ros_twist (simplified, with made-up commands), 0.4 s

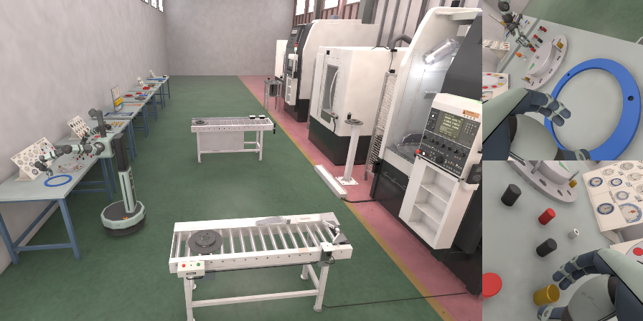R 524 -414 884, -1 1 -100, 58 82 1, 32, tips 12 17 105, 20 62 105, 5 61 106, -8 34 55. L 503 405 968, -1 0 -100, 0 100 0, 41, tips 13 -12 104, 20 -66 105, 5 -67 105, -8 -34 56. Base. Camera -1120 3157 2307, -12 -91 -41, -99 12 1

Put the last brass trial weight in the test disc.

right_twist: {linear: {x: 0.001, y: 0.000, z: -0.012}, angular: {x: 0.00, y: -0.01, z: 0.00}}
right_gripper: {position: 0.032}
right_thumb: {thumb_x: 0.000, thumb_y: 0.000, thumb_z: 0.000}
right_index: {index_x: 0.000, index_y: 0.000, index_z: 0.000}
right_middle: {middle_x: 0.000, middle_y: 0.000, middle_z: 0.000}
right_ring: {ring_x: 0.000, ring_y: 0.000, ring_z: 0.000}
left_twist: {linear: {x: 0.000, y: 0.000, z: 0.000}, angular: {x: 0.00, y: 0.00, z: 0.00}}
left_gripper: {position: 0.042}
left_thumb: {thumb_x: 0.000, thumb_y: 0.000, thumb_z: 0.000}
left_index: {index_x: 0.000, index_y: 0.000, index_z: 0.000}
left_middle: {middle_x: 0.000, middle_y: 0.000, middle_z: 0.000}
left_ring: {ring_x: 0.000, ring_y: 0.000, ring_z: 0.000}
cmd_vel: {linear: {x: 0.000, y: 0.000}, angular: {z: 0.000}}
